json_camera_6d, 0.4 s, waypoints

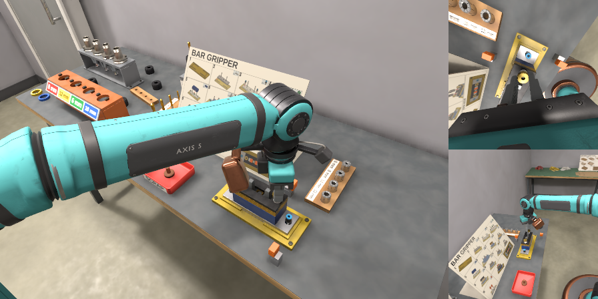R 122 96 681, 9 73 68, -4 69 -73, 22. Camera 666, -9 -73 -68
{"arm": {"position": [0.122, 0.096, 0.681], "rotation": [0.995, -0.035, -0.090, -0.042, 0.686, -0.726], "gripper": 0.022}}

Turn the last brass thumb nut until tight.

{"arm": {"position": [0.123, 0.096, 0.681], "rotation": [0.616, 0.497, -0.611, -0.783, 0.471, -0.406], "gripper": 0.000}}
